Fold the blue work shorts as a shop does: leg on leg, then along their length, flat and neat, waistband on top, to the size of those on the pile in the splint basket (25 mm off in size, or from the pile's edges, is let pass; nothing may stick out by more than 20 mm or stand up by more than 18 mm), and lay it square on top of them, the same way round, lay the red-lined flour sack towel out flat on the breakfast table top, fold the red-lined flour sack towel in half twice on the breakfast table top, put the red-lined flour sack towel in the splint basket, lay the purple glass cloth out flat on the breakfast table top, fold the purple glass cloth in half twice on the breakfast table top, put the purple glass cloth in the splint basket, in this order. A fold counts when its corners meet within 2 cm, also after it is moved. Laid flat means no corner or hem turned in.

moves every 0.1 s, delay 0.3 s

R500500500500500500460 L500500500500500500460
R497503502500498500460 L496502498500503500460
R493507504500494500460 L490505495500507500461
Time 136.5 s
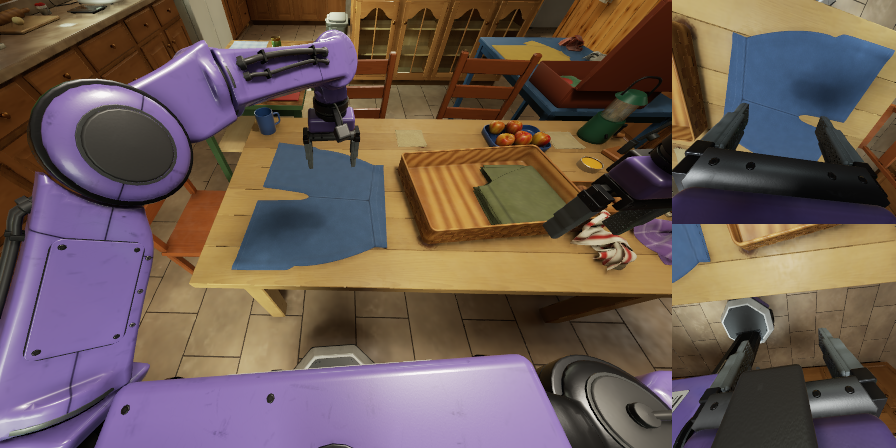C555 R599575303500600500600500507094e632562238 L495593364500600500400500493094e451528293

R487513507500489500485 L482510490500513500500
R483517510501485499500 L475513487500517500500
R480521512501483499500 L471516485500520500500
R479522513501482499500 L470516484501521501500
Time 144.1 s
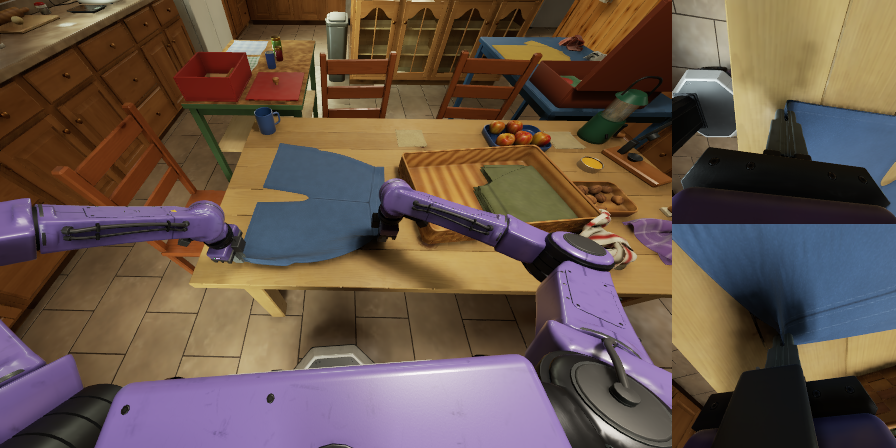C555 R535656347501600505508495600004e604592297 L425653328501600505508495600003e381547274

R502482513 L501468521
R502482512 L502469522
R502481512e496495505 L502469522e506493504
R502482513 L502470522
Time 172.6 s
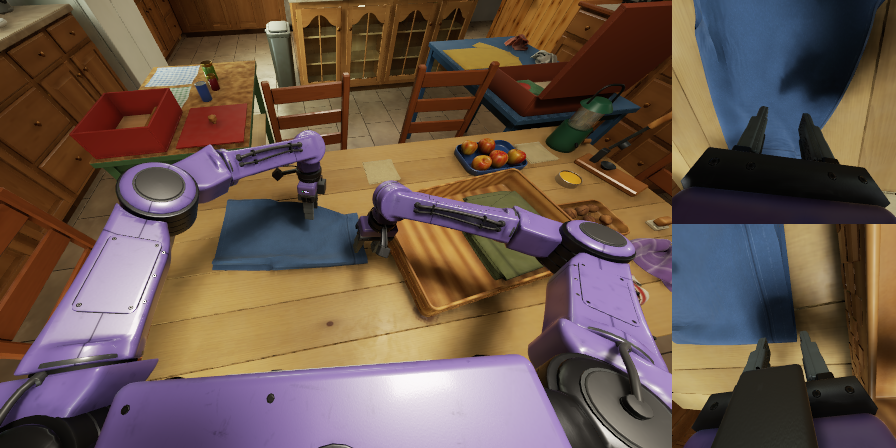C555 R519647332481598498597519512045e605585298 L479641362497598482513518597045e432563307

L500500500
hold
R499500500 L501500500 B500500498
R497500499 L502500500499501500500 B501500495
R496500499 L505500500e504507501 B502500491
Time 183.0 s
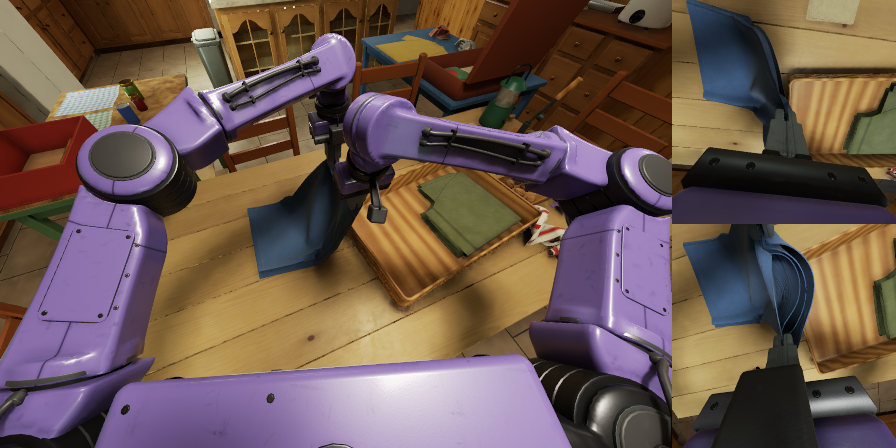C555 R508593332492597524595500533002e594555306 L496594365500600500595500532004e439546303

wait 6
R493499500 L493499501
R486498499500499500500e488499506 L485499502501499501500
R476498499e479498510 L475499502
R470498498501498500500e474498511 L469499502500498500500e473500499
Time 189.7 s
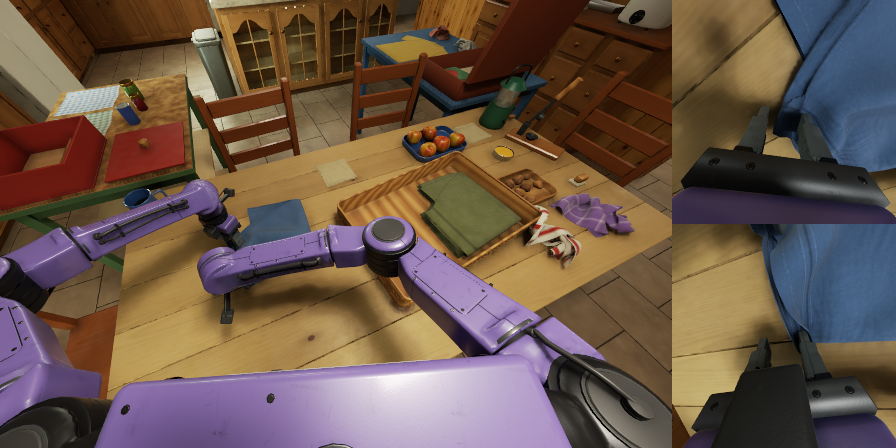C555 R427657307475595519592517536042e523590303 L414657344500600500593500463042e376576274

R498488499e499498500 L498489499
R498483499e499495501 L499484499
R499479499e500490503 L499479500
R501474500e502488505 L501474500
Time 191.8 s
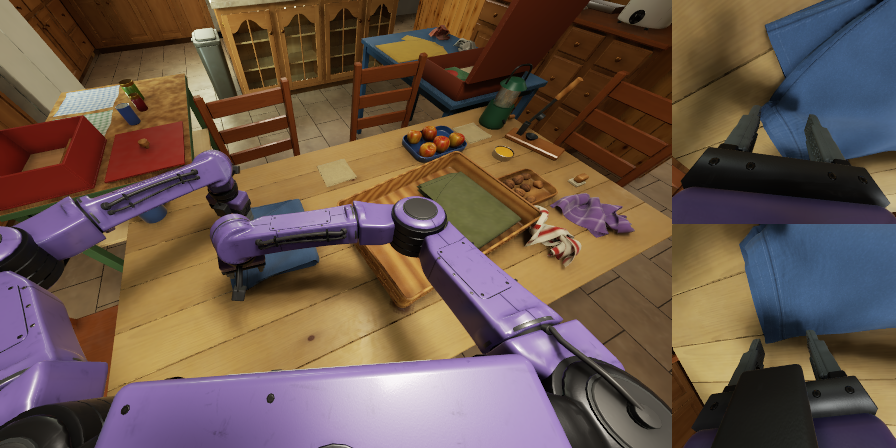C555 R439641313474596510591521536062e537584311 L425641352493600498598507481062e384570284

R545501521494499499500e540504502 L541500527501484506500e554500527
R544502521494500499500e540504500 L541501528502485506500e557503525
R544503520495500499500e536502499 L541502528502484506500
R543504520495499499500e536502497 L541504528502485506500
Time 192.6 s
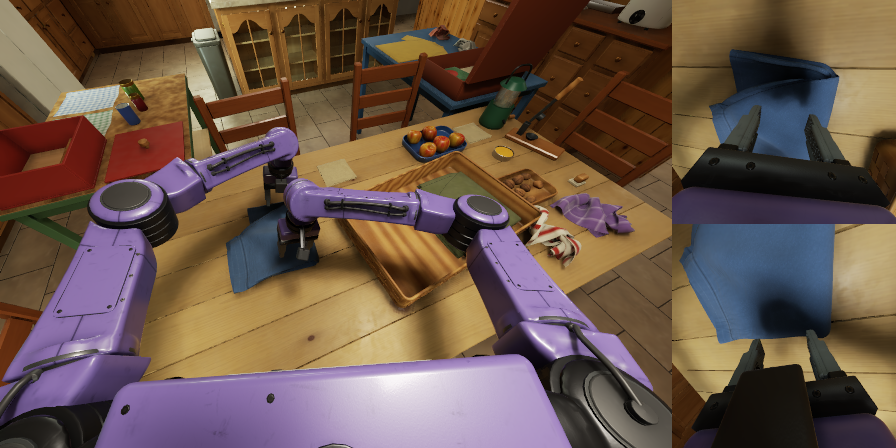C555 R470640327475597495591525534062e566587314 L453640372479597492595522522062e422570306

L504502503501498501500
hold
R500500500500500500500
hold
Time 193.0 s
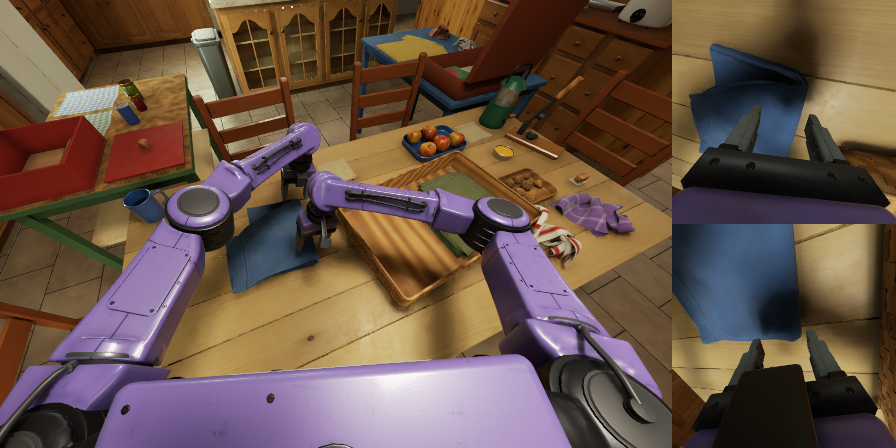C555 R479642332476597491591526534062e573587313 L462641378476597491591526533062e443575307

R500501500
R499504500 L499503499501500500500
R497508500 L498508499
R496513500 L497514497502500501500
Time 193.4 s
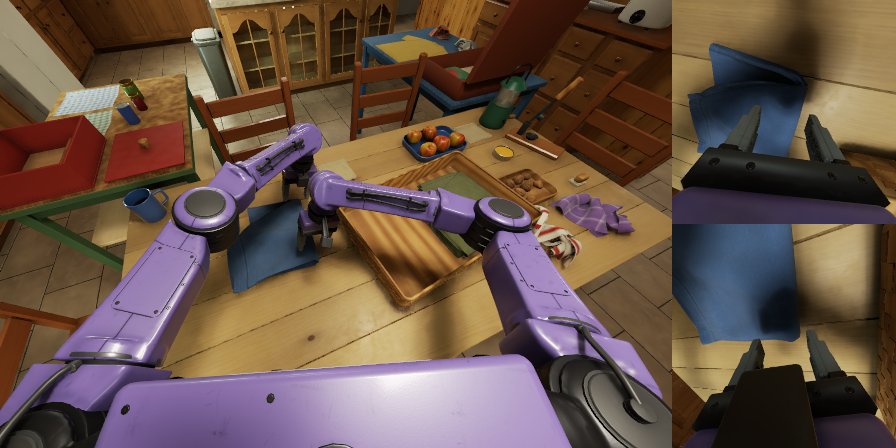C555 R480642332476597491591526534062e574587313 L463642378476597491590526534062e444575307

R496516501e495510498 L498517497503500501500
R496519501e495512497 L498518496504500502500
R496518501e495512497 L498518496504500501500
R496515500 L498515497503500501500
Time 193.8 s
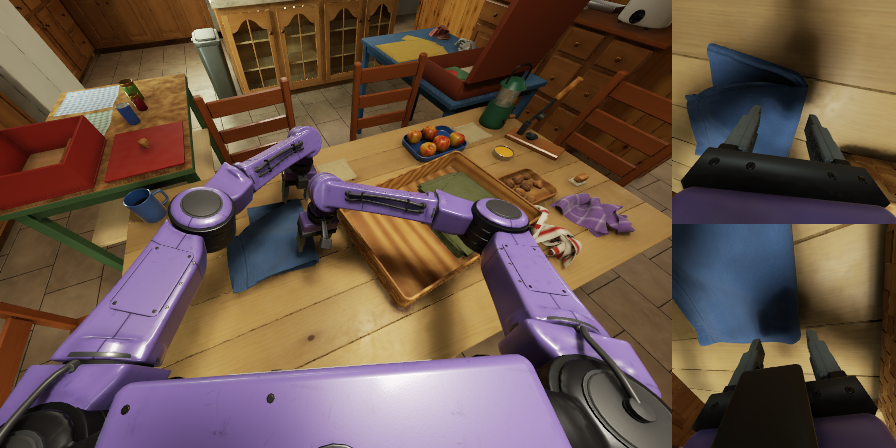C555 R479644332476597491591526533062e573588313 L463644378475597492590526534062e442576307

R498512500 L498512498
R499512500 L499511499
R500514500 L499514499
R500514500 L500515500
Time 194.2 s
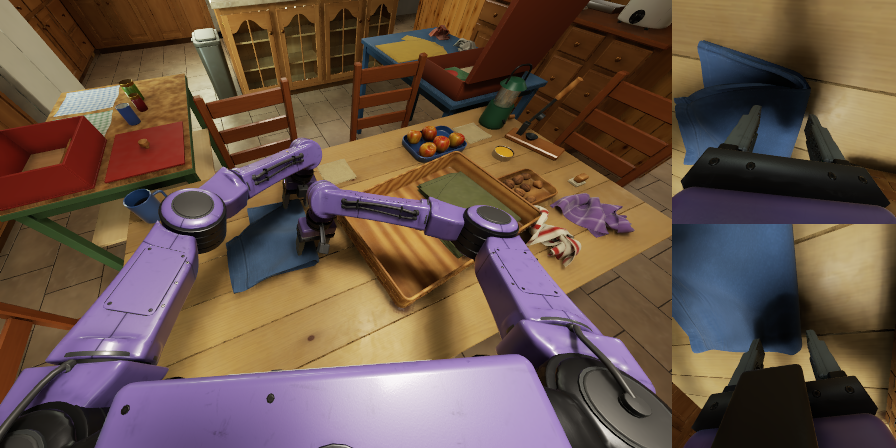C555 R478651333476597491591526534062e571592312 L462651377474596496590526535062e438576307

R500513500 L500514500
R500511500 L500511500
R500509500 L501508500
R500506500 L500504500
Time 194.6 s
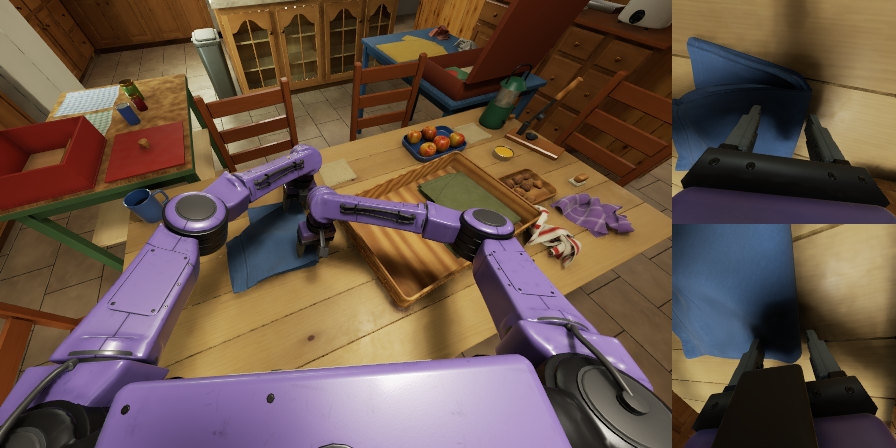C555 R478655333476597491591526534062e570594311 L462655376474596497590526535062e438579307

R500503500e500505498
hold
hold
hold
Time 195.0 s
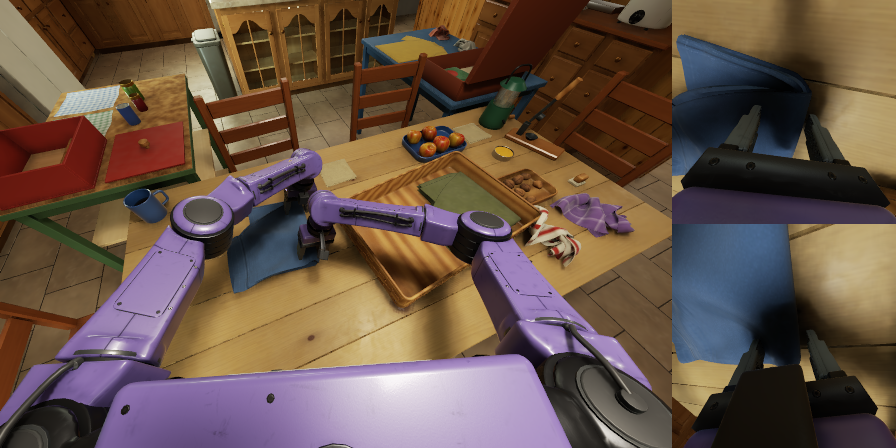C555 R478658333476597491591526534062e570595311 L462658377474596497590526535062e440581307

R495504498500500500460 L495504499500500501460
R491505496500500500460 L491505497500500501460
R488503496500500501460 L487505495500500501460
R488502496 L487502495500500500490
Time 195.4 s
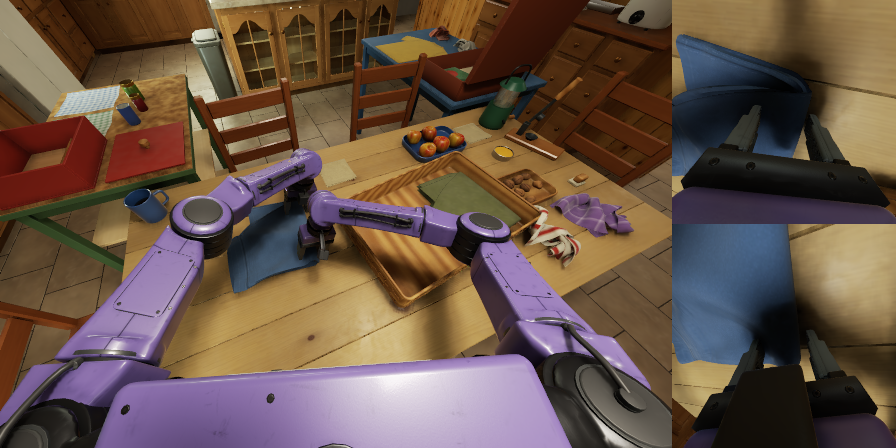C555 R478658333476597491591525534062e570596311 L462658377474597497590525535062e439580307

R490505495499500500500 L489501496500500500490
R492505496 L491502498500500500490
R496504498 L494502500500500500493
R498502498 L496500501500500500493
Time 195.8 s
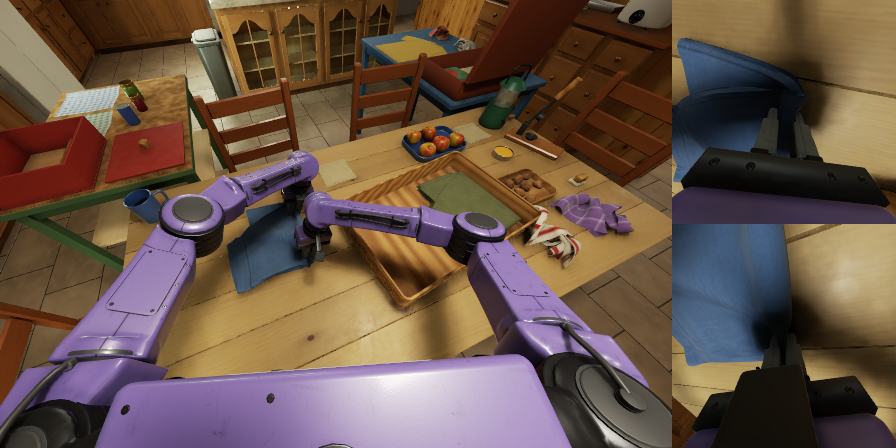C555 R474658332475597492590526534010e567596311 L459659375473596498590526536020e435579307

L497500501499500500493
R499501499 L498499500500500500493
L498500501500500500494
hold
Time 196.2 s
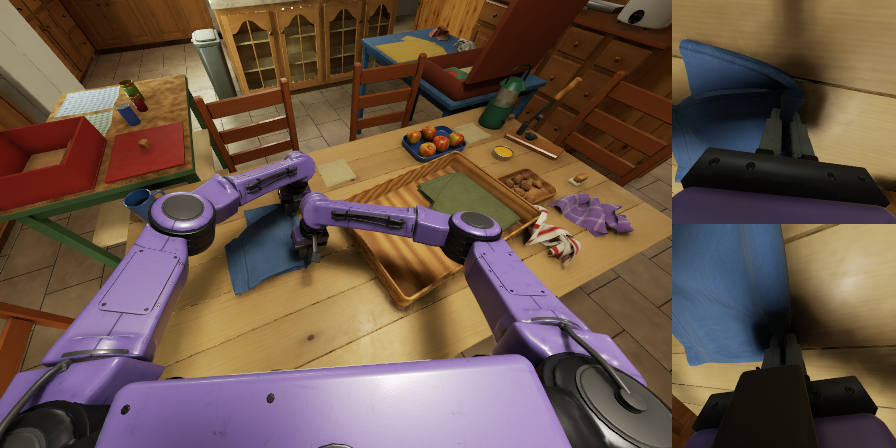C555 R473658332475597491590526534010e566595312 L457658375474596498590525536013e432578307

hold
hold
hold
hold
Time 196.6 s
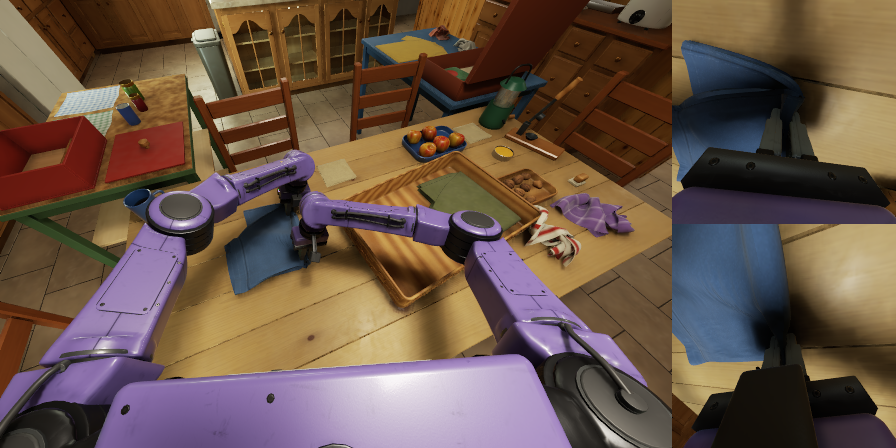C555 R473658331475597491591526534010e566595312 L457658375474596497590525535013e432578307

R498495499501500499500 L498494500e494498499
R497487499502500498500e497494503 L497486500501500499500e487493499
R495476498503500497500e495487505 L495475499502501497500
R494468498504500496500e494482506 L494468498502501496500
R494463497504500496500e492477507 L494463497502501495500
R494462497504500496500e490476507 L494463497502500496500
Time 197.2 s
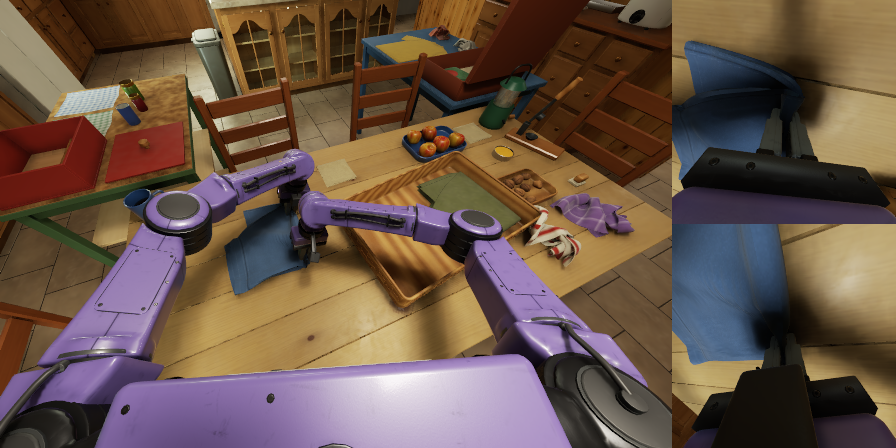C555 R472656331476597492591525534010e565594312 L456656374474596498590525535012e430577307

R493463496504501496500e490476506 L493463497502500495500
R491463496504501496500e486474506 L492463497502500495500
R490464496503501495500e483473505 L490462496502500495500
R489464496503500495500e483474503 L489463496501500495500
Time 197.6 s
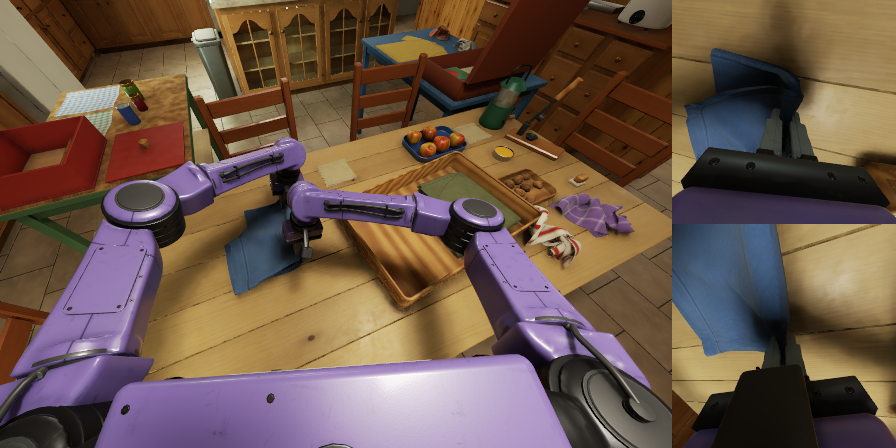C555 R471645330481598497592519535010e563587314 L454645374479598501592520535012e421570306

R489464496503500496500e484474502 L489463496501500495500
R490464496504500496500e484473501 L489463496501500495500
R490464496503500496500e483473501 L490464496502501495500
R491463496503500496500 L491463496502501495500
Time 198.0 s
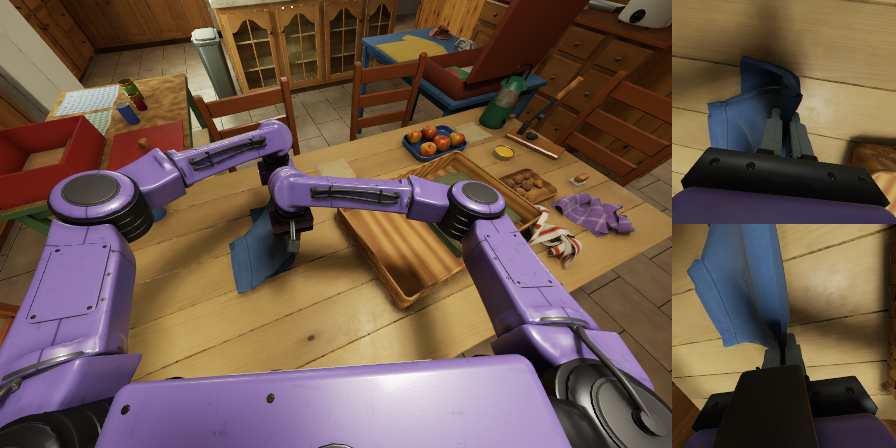C555 R467632329486599501593513535010e558578316 L451632372485599503593513535012e412562303

R491463496503500496500 L491462496501500496500
R492464496503500496500e485473496 L492462497501500496500e489487491
R492463497503500497500e485475495 L492462497500500496500e491489492
R493464497503500497500e485478495 L493463498500500496500
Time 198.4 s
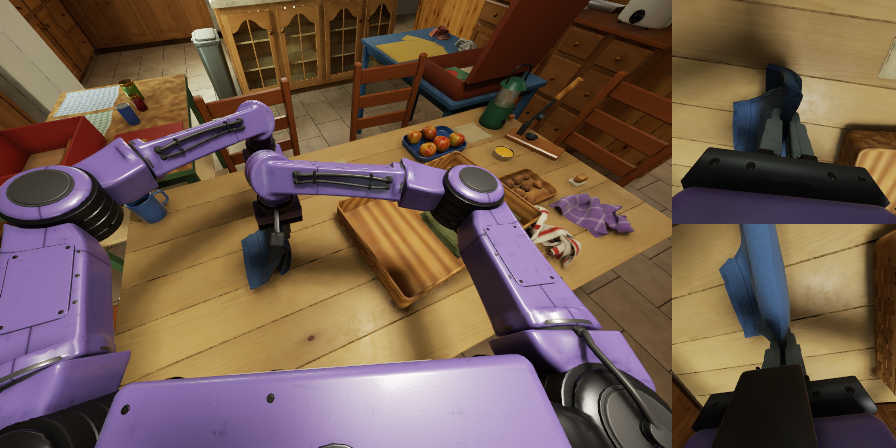C555 R464620328491599505593507535010e552569316 L448620371491599505593507535012e405557299

R495470498 L494469498500500497500
R496478498502500498500 L497477498
R498488499 L499488499501500499500
hold
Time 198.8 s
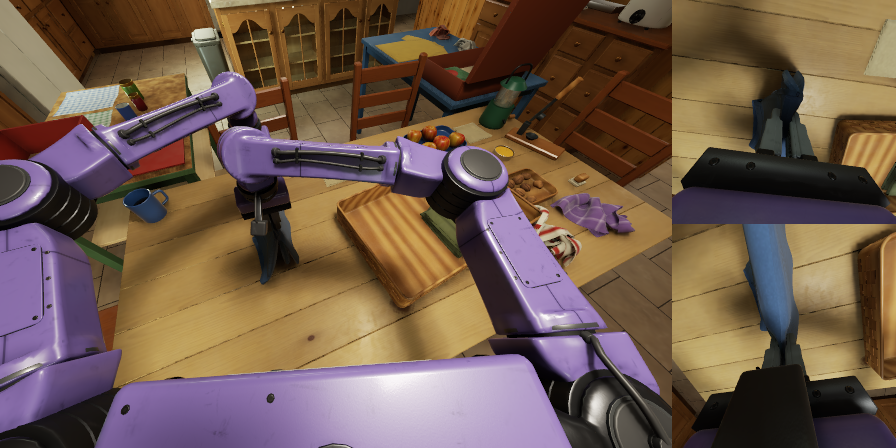C555 R461608327494600508594503535010e547559314 L445608370495600506594502535012e402552296

hold
L500499500500500500500
L500499500
hold
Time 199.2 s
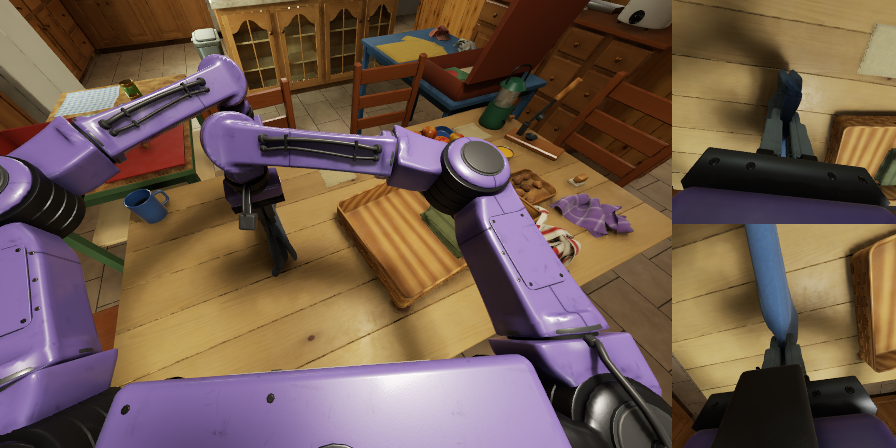C555 R460601326497599510594500535010e545556313 L444601369498600507594500535012e401550295

hold
R501497500 L500498500
R501492500e500492500 L500492500e500495500
R501484500e500484500 L500484500e500486500
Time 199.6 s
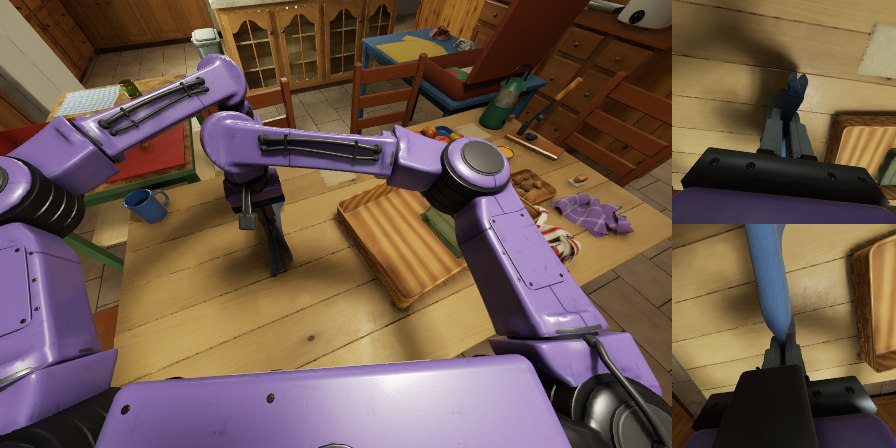C555 R460601326497599510594500535010e545556313 L444601369498600506594500535012e401550295

R500476499e500476500 L500475500e500477500
R500469498e499471499 L500470499e500471500
R500465499e499467499 L500466499e501469499
R500467499e500469499 L500468499e501471500
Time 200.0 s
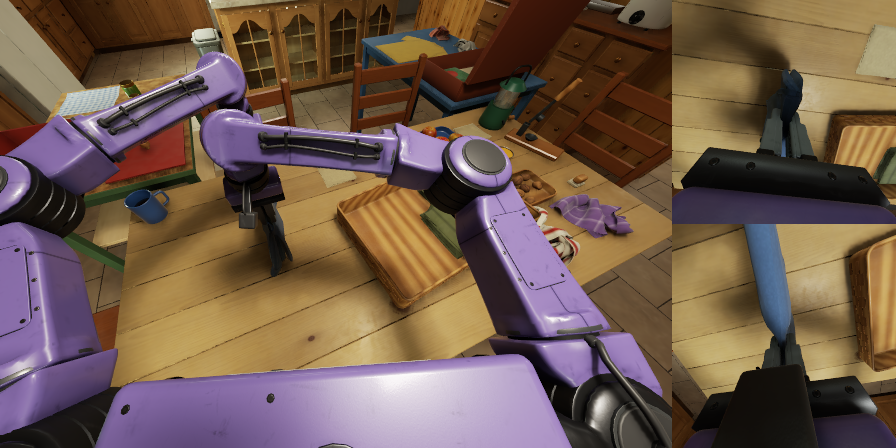C555 R460601326497599510594500535010e545555313 L444600369498600506594500535012e401550294

R500471500e500472499 L500471500e501473500
R500476499e500476500 L500476500e500476500
R501476500e500476500 L500477500e500477500
R501476500e500476500 L500477500e500477500
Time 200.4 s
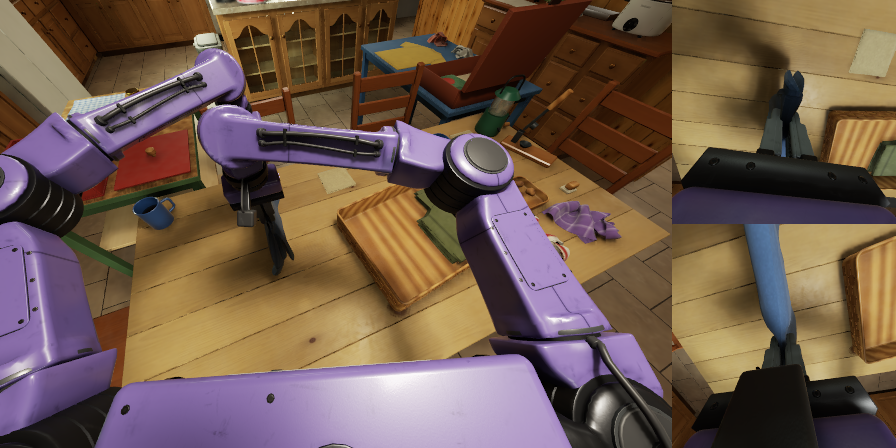C555 R460599326496599510594500535010e545554313 L444599369498600507594500535012e401549294

R501476500e500476500 L500477500e500477500
R500477499e500477500 L500477500e500477500
R500477499e500477500 L501477500e500477500
R500478499e500478500 L500478500e500477500
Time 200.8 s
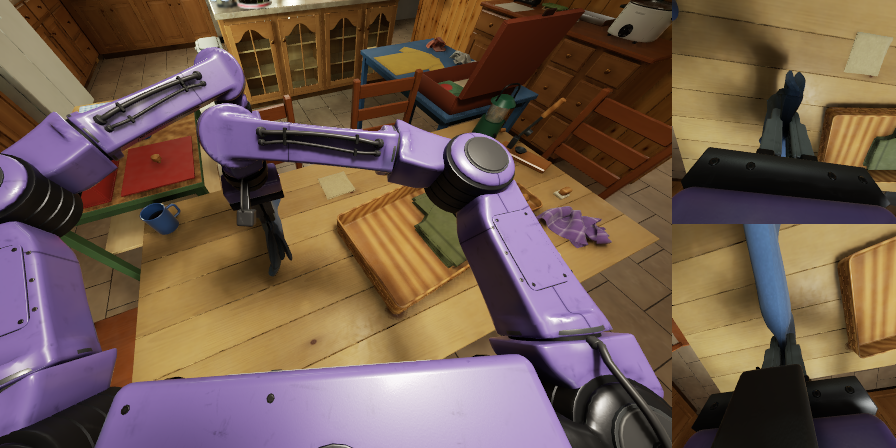C555 R460599326497599510594500535010e545554313 L444599369498600506594500535012e401549294

R500481499e500480501 L500481500e499479501
R500488499e500487501 L500488500e499486501
hold
hold
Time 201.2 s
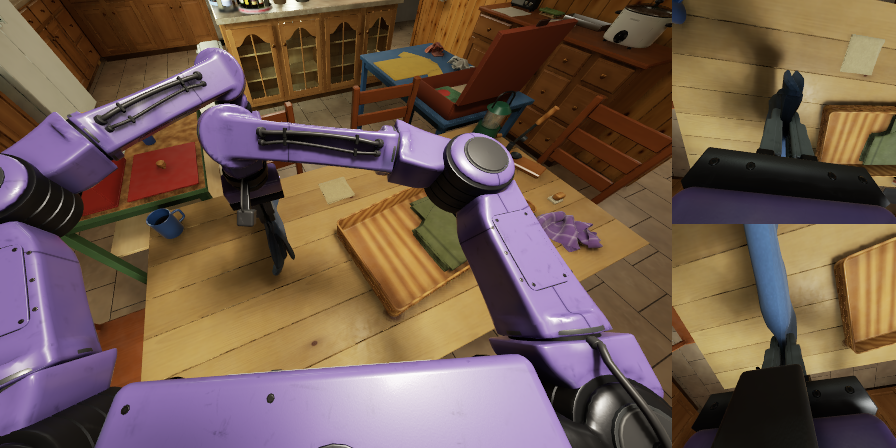C555 R460599326497599510594500535010e545554313 L444599369498600506594500535012e401549294

hold
hold
hold
hold
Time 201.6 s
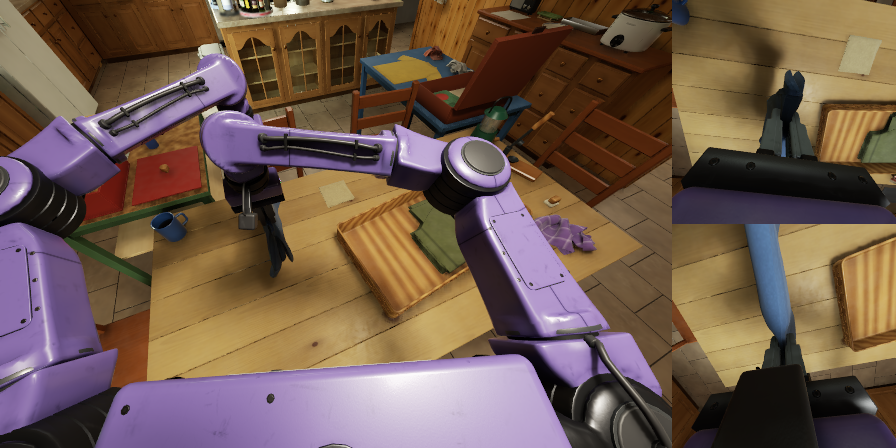C555 R460601326497599510594500535010e545556313 L444601369498600506594500535012e401550295

hold
hold
hold
hold
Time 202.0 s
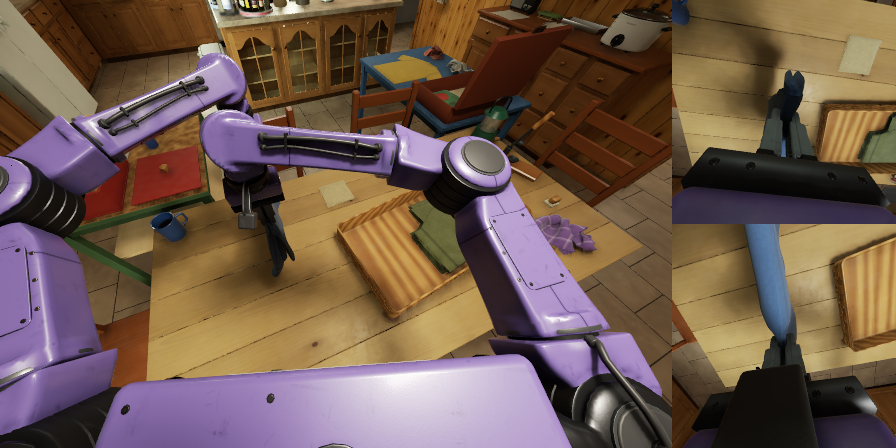C555 R460601326497599510594500535010e545556313 L444601369498600506594500535012e401550295

hold
hold
hold
hold
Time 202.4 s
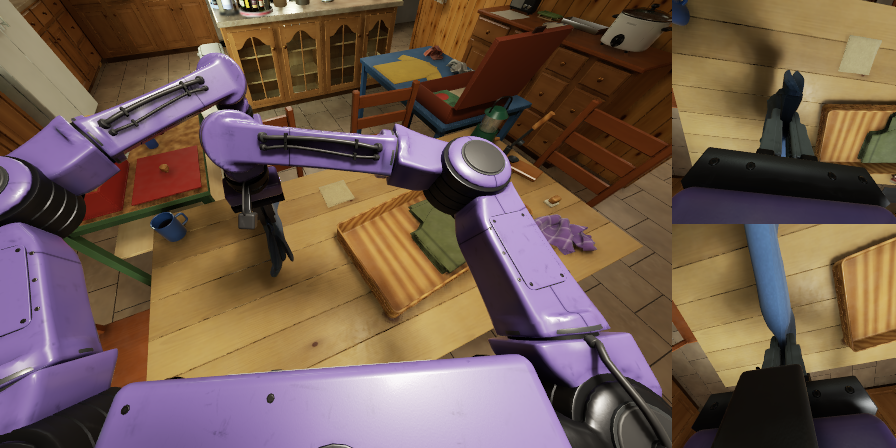C555 R460601326497599510594500535010e545556313 L444601369498600506594500535012e401550295

hold
hold
hold
hold
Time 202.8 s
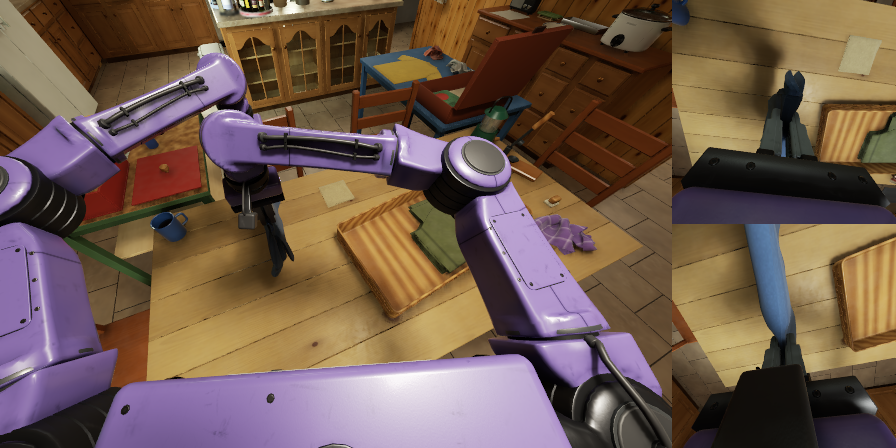C555 R460601326497599510594500535010e545556313 L444601369498600506594500535012e401550295

B497500497
B487500487
R501499499 B472501471
L502497496 B456502454
R505496493 L505495493 B444503443
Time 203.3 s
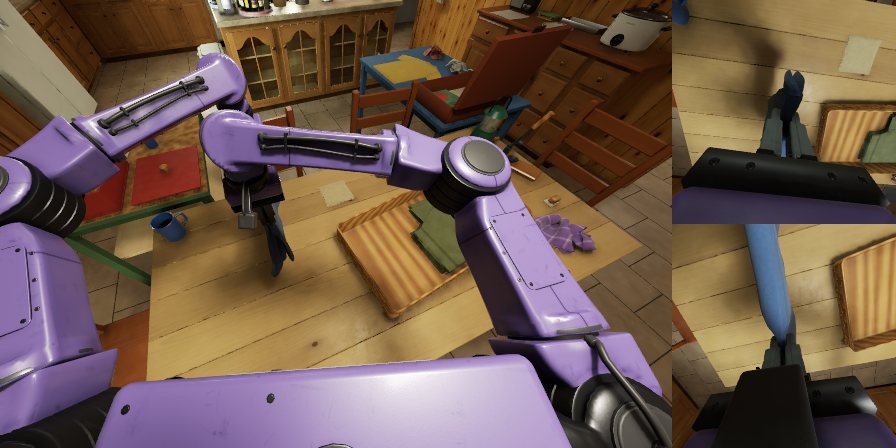C555 R460601326497599510594500535010e545556313 L444601369498600506594500535012e401550294

B438503439
L503496496 B438503438
R499499500500501500500 B443503442
B453502452
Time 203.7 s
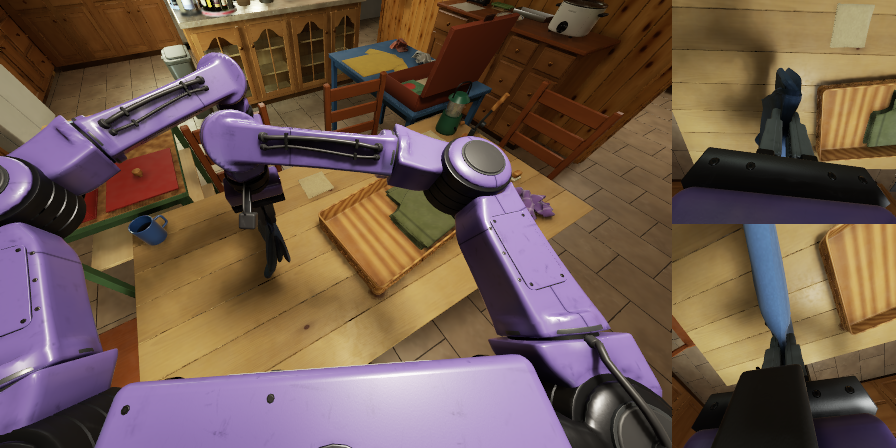C555 R460601326497599509594500535009e542556316 L444601369498600506594500535012e399550295

R497501504 B467501467
L498502503 B484501484
R498501502 B496500491
R498501503 L497502503 B501500489
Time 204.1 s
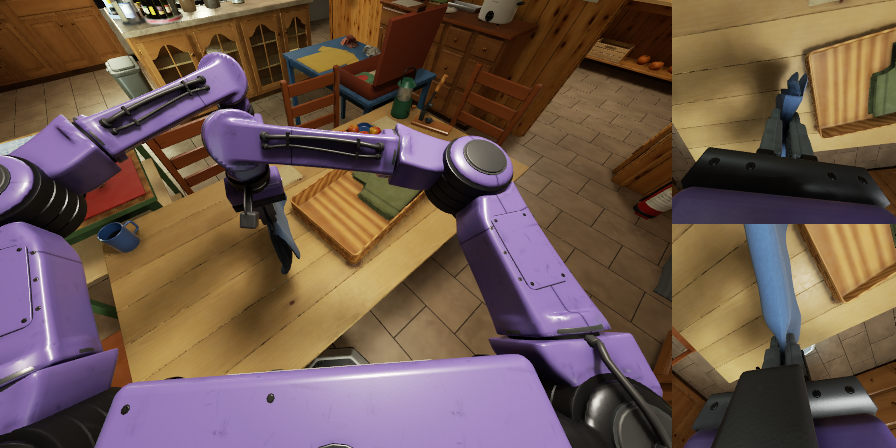C555 R460601327496599510594500535009e544556316 L444600370497600507594500535012e400550297

B501500476
B500500464
L504497498 B500500453
R504498498 B499500444
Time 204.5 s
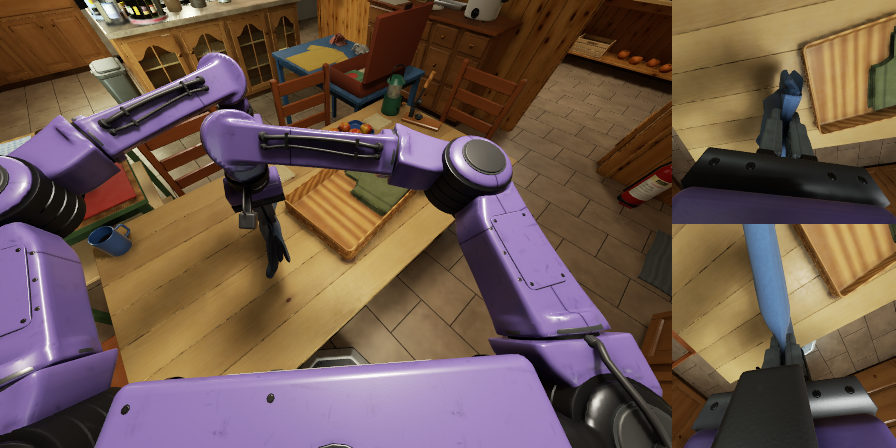C555 R460601326497599510594500535009e545555313 L444601369498600506594500535012e401550294

R503499500 L503499500 B500500435
B500500428
B500500423
L501500501 B500500418
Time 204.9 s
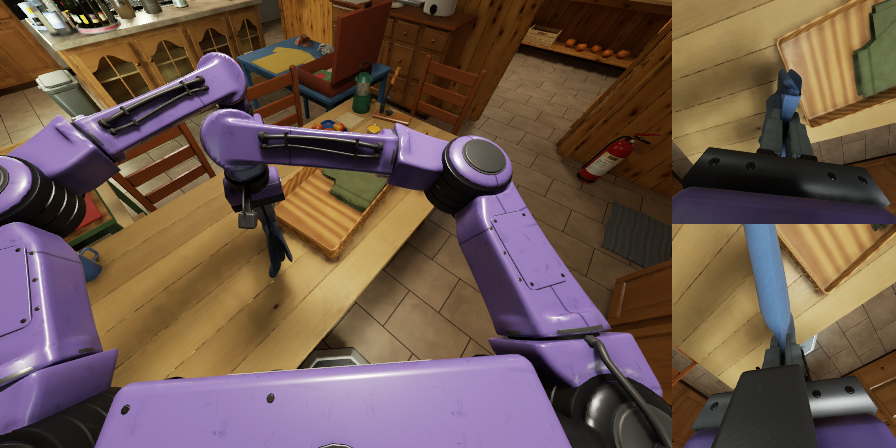C555 R460601326496599510594500535009e542555314 L444600370498600507594500535012e399550293

B500500415
L503498499 B500500413
B500500413
B500500414
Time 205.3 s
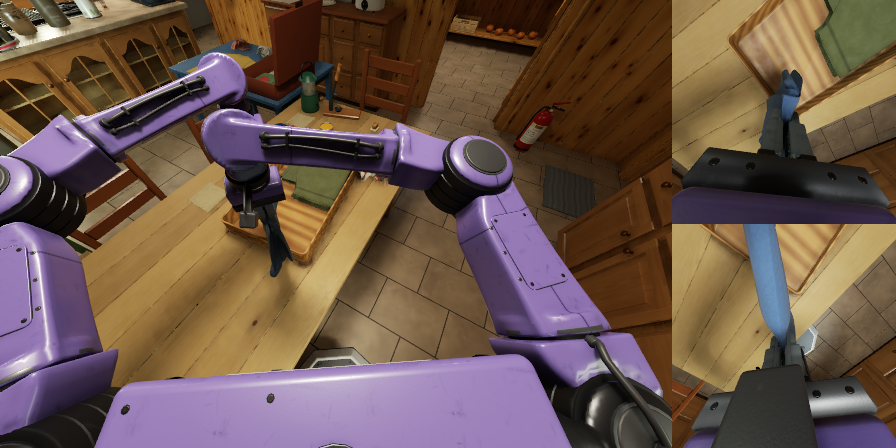C555 R460601326497599510594500535009e543555314 L444601370498600506594500535011e399550291

B500500417
B500500422
L500499499 B500500429
L499499499 B500500436
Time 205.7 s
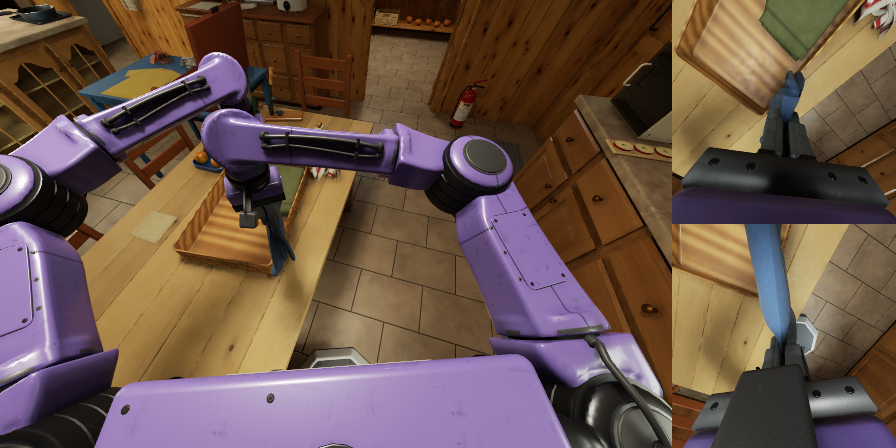C555 R460601326496599510594500535009e545555313 L445601370498600506594500535010e401550295

B500500445
B500500454
B500500465
R499499499 L498499499 B500500475
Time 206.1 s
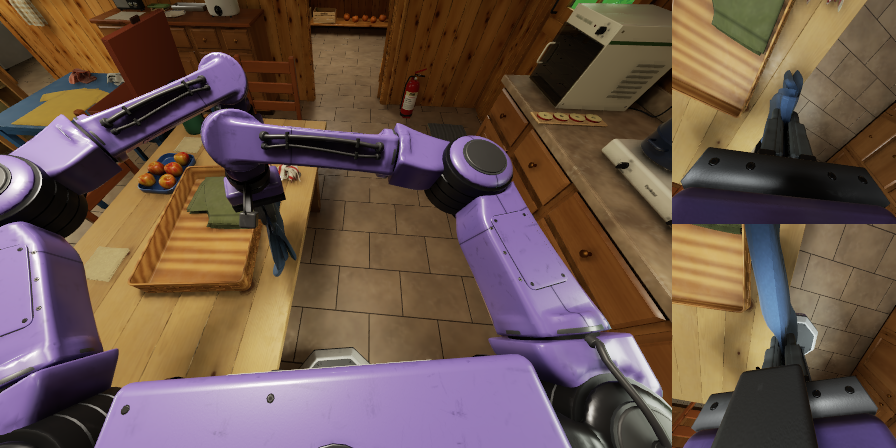C555 R460601326496599510594500535009e545555313 L444601370497600506594500535010e401550295

B500500487
R498499498 L497499498 B502500496
L498500499 B507500501
B515500501
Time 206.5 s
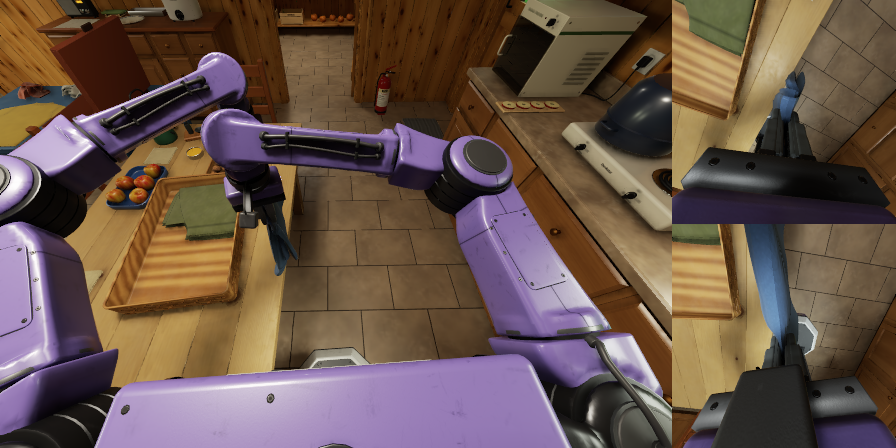C555 R460601326496599510594500535009e544555313 L444601370497600506594500535010e401550294

L500501502 B524500500
B532500500
B540500500
B547500500
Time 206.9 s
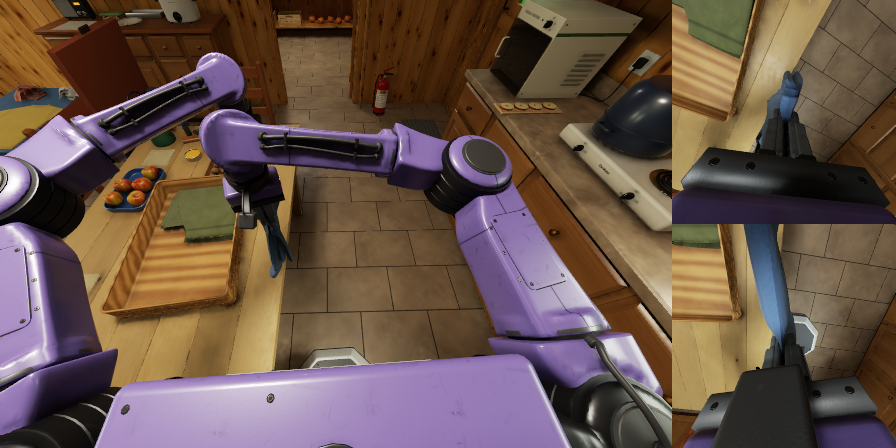C555 R460600326497599510594500535009e545555313 L444600370498600507594500535010e401550295

B553500500
B558500500
R500500501500500500500 B563500500
B568500500
